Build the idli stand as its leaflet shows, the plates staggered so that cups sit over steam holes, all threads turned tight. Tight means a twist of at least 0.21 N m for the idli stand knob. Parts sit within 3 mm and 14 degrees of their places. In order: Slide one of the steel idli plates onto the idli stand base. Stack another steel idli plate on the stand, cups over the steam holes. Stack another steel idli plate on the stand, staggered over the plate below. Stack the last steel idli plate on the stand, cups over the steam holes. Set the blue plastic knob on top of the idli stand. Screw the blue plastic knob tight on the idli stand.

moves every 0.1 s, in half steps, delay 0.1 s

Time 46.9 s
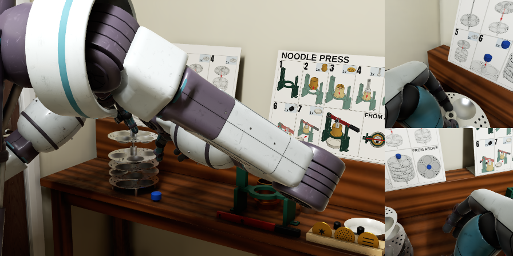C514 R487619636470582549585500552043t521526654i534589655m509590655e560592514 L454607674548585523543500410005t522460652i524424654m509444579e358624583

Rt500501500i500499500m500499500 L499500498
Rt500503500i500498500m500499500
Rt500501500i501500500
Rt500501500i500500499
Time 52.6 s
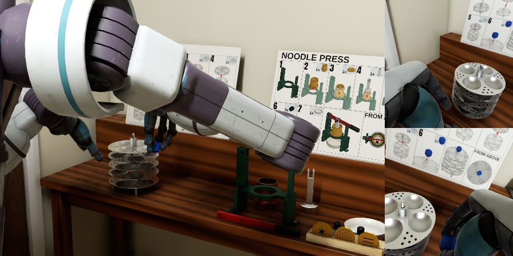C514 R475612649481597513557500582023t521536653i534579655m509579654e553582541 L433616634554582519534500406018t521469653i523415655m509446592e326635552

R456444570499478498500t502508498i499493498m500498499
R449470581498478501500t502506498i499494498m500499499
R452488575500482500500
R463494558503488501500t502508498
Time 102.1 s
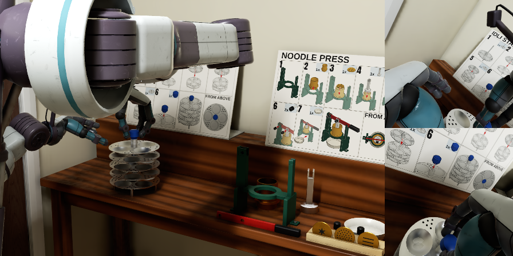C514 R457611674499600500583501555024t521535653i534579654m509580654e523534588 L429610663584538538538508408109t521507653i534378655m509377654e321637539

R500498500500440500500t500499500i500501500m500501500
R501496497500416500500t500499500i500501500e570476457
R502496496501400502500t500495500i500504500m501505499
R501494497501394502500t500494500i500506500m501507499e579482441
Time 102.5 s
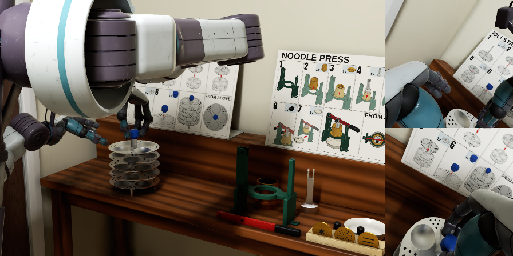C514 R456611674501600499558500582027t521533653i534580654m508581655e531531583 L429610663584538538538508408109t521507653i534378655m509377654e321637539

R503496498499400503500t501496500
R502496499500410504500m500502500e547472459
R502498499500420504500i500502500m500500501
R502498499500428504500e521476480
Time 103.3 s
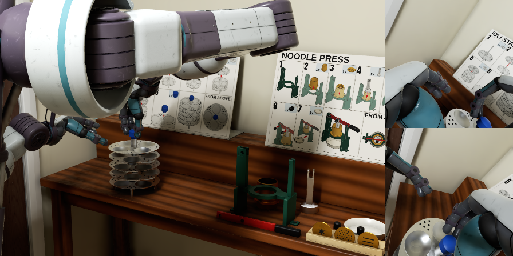C514 R457610673501600500448501585039t522528653i534587654m509587655e546524571 L429610663584538538538508408109t521507653i534378655m509377654e321637539

R499500503501442502500e499570498
R501500502499442503500
R503502501498438501500
R501500502498430501500
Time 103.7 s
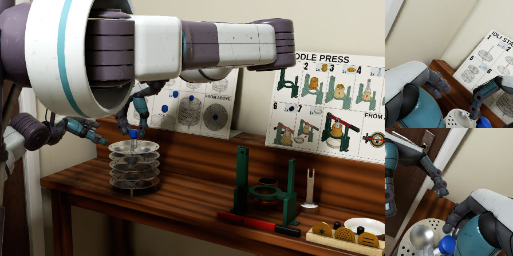C514 R457610673500600500418500558039t522528653i534587654m509587655e546535571 L429610663584538538538508408109t521507653i534378655m509377654e321637539

R498502501498422501500
R498504501497412499500e431530552
R498502501499402498500
R498500501499396498500e393502571
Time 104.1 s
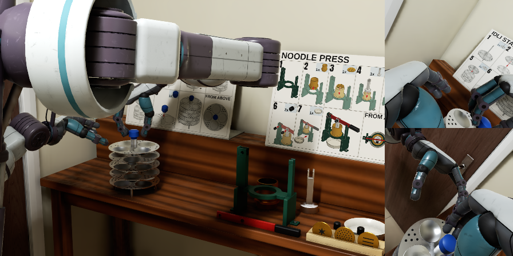C514 R458610673500600501400500507039t522528653i534587654m509587655e536544578 L429610663584538538538508408109t521507653i534378655m509377654e321637539

R498500501499396498500
R498498501498408497500
R497502499498424497500e405486547
R499500498498452497500
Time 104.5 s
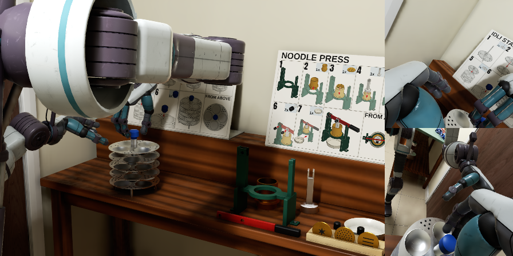C514 R458610673498600501419499441039t522528653i534587654m509587655e516545590 L429610663584538538538508408109t521507653i534378655m509377654e321637539

hold
hold
R502502499498500497500
hold
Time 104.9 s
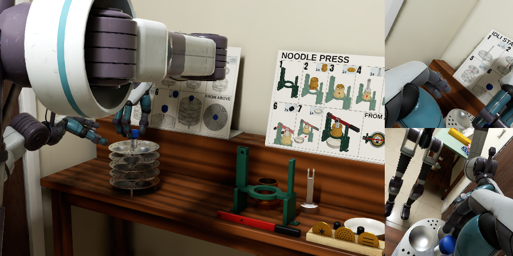C514 R457610673499600500433500426039t522528653i534587654m509587655e509543594 L429610663584538538538508408109t521507653i534378655m509377654e321637539

hold
Rm500499500
R500500500500502500500t500504500i500497500m500495500
Ri500496500m500495500
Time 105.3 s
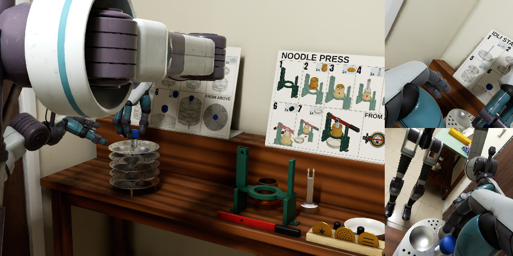C514 R457610673500600500433500426039t522528653i534587654m509587655e508543594 L429610663584538538538508408109t521507653i534378655m509377654e321637539

R500500500500502500500t500504500m500495500
R498502501500504500500t500503500i500496500m500495500
R498504501500512500500t500503500i500496500
R500506500500530500500t499503500i500496500m500500499
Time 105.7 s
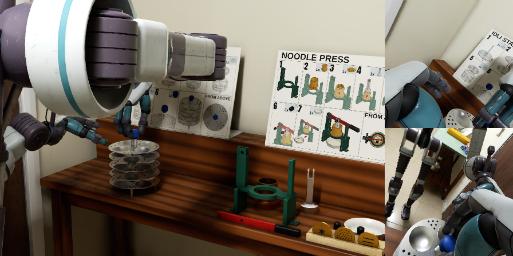C514 R457610673500600500432500427029t522533653i534583654m509582655e508543594 L429610663584538538538508408109t521507653i534378655m509377654e321637539

R503506501500550500500t499500500i500501500m500499499
R503504498500574500500t501509498i499497499m500494498e587508455
R502502499501594502500t503520494i499492497m499489496
R502500499501604502500t503527491i498488496m499486495e615498431
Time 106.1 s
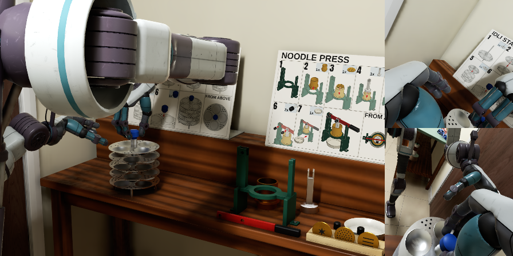C514 R457611673501600499412501453025t521535653i534581654m509580654e518545589 L429610663584538538538508408109t521507653i534378655m509377654e321637539

R501500497502604503500t502525492
R500498496502594503500i498488497m500486495e588464441
R498498497502584503500
R498498497501576502500t502523492i499490497m499487495e549444465
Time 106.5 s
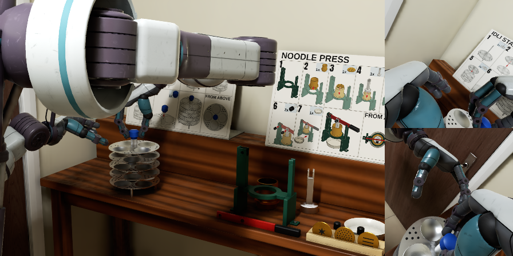C514 R457612673501600499402502521022t521537652i533579653m509578654e538542577 L429610663584538538538508408109t521507653i534378655m509377654e321637539

R496500498502566503500t502521494i499491498m499489496
R497500499501560502500t501519494i499493498m499490496
R499500498501556502500t501517495m500491497e509442492
R497500499500556500500t501515496i499494498m500492497e506460494
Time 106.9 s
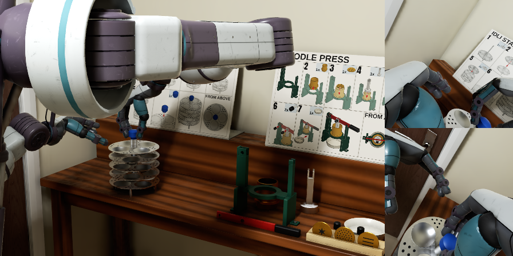C514 R457611673500600499423501564022t521536653i534579654m509578654e545532572 L429610663584538538538508408109t521507653i534378655m509377654e321637539

R497500499502556499500t501514496e506490494
R497502499500558500500i499495499
R499500498502560499500m500493497
R497502499501566497500m500492497
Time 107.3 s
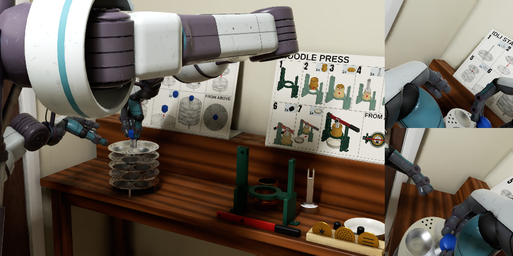C514 R457611673499600499455501589023t521536653i534579654m509578654e546527571 L429610663584538538538508408109t521507653i534378655m509377654e321637539

R497502499501574497500e478508521
R498502501499584498500t500515496i499494498m499491497
R497502502499594498500e448512544
R497502502498602497500
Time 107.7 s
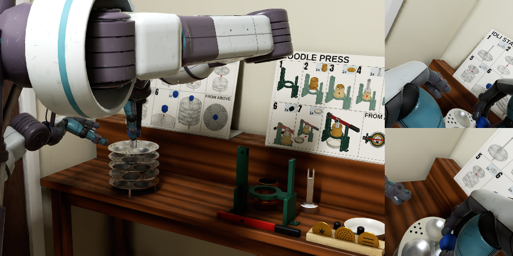C514 R457611673499600500504501600023t521536652i533579654m509579654e543529574 L429610663584538538538508408109t521507653i534378655m509377654e321637539

R498502504500604496500e418514561
R498502504500596496500
R498500504500580496500t502517496e424514548
R498502501498556497500t501509498i500497499m500495498
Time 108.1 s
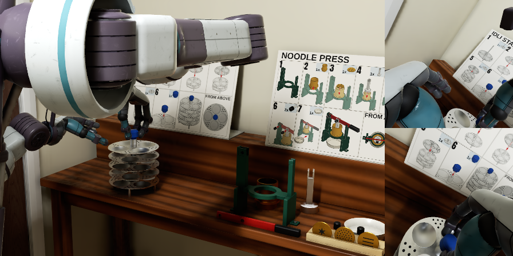C514 R456611674498600501568501574023t520535653i533579654m508578654e529533584 L429610663584538538538508408109t521507653i534378655m509377654e321637539

Rt500501500i500499500m500499500
R500500500498496497500t500499500i500501500m500501500
R502498499498466497500
R502498499499440498500t500499500i500501500m500501500e549480472
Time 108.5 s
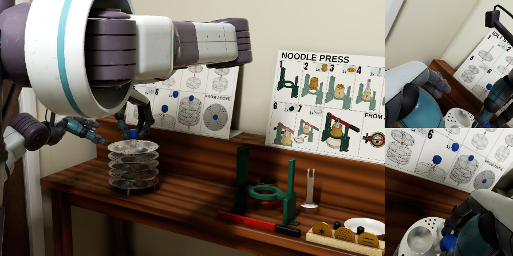C514 R456611674499600501582500557025t520534653i534580654m508579654e523534588 L429610663584538538538508408109t521507653i534378655m509377654e321637539

R501496497500414500500i500501500m500501500
R502496496501398502500t500496500i500504500m500505500e583478444
R504494495499390503500t500495500i500506501m500508500
R502494496500396504500t501496500i500506501e568484443
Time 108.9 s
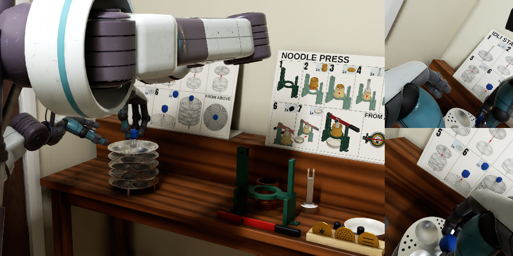C514 R456611674501600499541500591029t521532653i534582654m508581655e535530581 L429610663584538538538508408109t521507653i534378655m509377654e321637539

R502496499500408504500t501499500i500503500m501503500e549474458
R502498499502418503500e531468471
R502500499500428504500
R503500501500436504500
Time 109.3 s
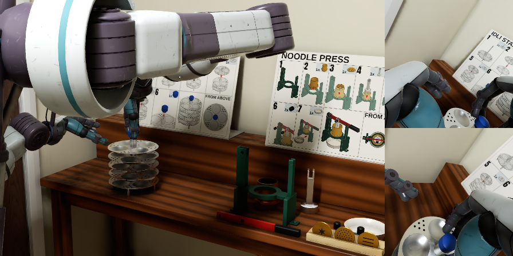C514 R457610673501600499476501597038t521529653i534587654m509588655e544525573 L429610663584538538538508408109t521507653i534378655m509377654e321637539

R504498502499440503500
R502500503499442503500
R501498502499442503500e499530503
R501498502501440502500e494534506
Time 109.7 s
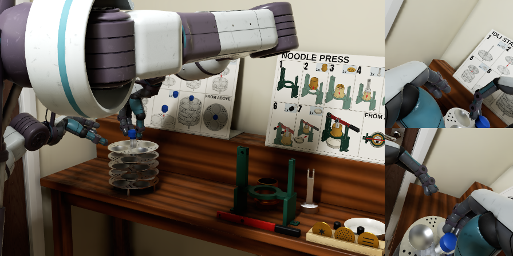C514 R457610673501600500437501578038t521529653i534587654m509587655e546526571 L429610663584538538538508408109t521507653i534378655m509377654e321637539

R500500500501440502500
R499498503499438503500 L504498502
R500502500498430501500e463552528 L520504506
R501502502498420501500 L536508513
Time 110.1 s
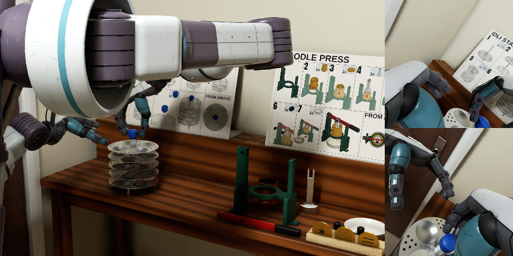C514 R457610673500600501411500546038t521529653i534587654m509587655e544535573 L429610663584538538538508408109t521507653i534378655m509377654e321637539

R499500503500410500500e428532552 L556512522
R499502503499400498500 L575518529
R498500504499394498500e387508572 L583520531e579514529
R498500501497392499500 L579520529
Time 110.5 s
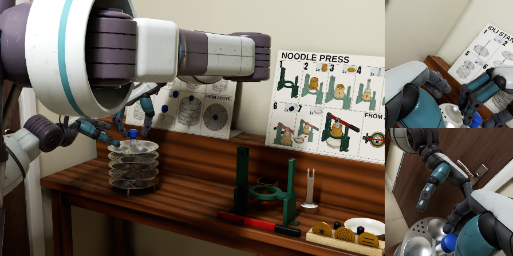C514 R458610673500600501401500486038t521529653i534587654m509587655e531542582 L440612667584538538538508408109t521507653i534378655m509377654e332639543

R497500499496400498500e381490562 L555526520
R497500499498418497500 L529528508
R497498499500446496500 L507524500
R499496498498474497500
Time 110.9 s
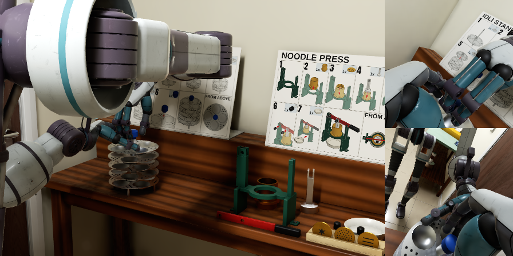C514 R458611674499600501432500427038t521529653i534587654m509587655e510542594 L452617672584538538538508408109t521507653i534378655m509377654e344641546

Lt498500500
Lt497500500
R501502502
R499500503t500504500i500498500m500496500 L501504502t496500499
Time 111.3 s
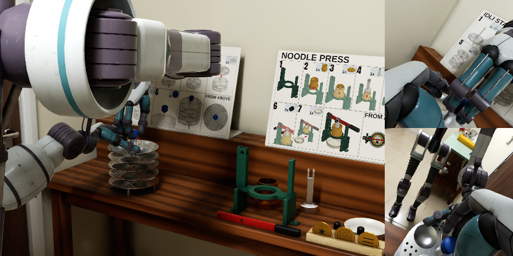C514 R457610673500600500440500420038t521529653i534587654m509587655e505541596 L452618672585538538538508408108t524506654i534378655m509378654e344641545

R495498503502502499500t500507500i500494500m500493500 L499508503
Rt500510500i500491500m500490500 L500510500t495500499
R499498503500502500500t500509500i500490500m500495500
R502500503500504500500t500503499i499500500m499498499 Lt493500500
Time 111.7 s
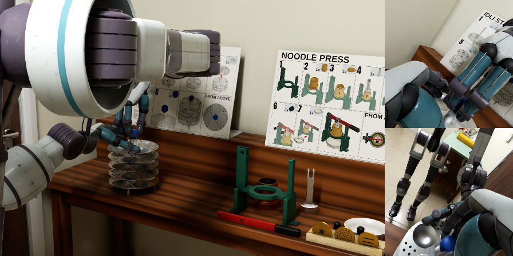C514 R457610673500600500440501420027t522534653i534581654m509581655e505541596 L452619672585537538538508408108t524506653i534378655m510378654e344641545

R499502503500506500500t501513495i499498498m499493496 L499508503
R499502503500520500500t502523492i498493497m499487494 Lt492500500
R499502503500540500500t503526491i499489497m499486494e542502481 Lt491501500m498501501
R501500502500564500500t502526492m499485495
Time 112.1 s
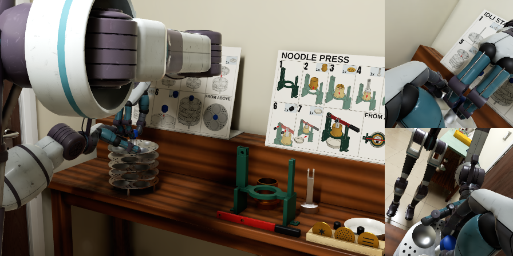C514 R457610674501600500435500424023t522537652i533579653m509581654e506542595 L452619672585537538538507408108t525506653i534378655m510378654e344641545

R500500500501588502500e605502449 Lt490501499
R500500500501602502500i498490497 L501510502501500502500t493502499
R500500500501608502500e618492429 Lt496495501i500503501m499503500
R499500503502602503500 Lt497489502i500507501m499507500
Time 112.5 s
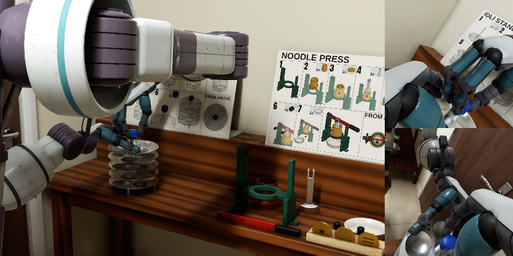C514 R457610673502600500404502470021t522538652i534578654m508581654e524542586 L452619672585537538538507408107t524506654i534378655m510378655e344641545

R499500503502594503500e583460444 Lt497484502i499508501m499508500
R499500503502586503500e564440455
R501500502502574503500 Lt495492500
R500502500502562503500e528438478 Lt495500499i500499500m500499500
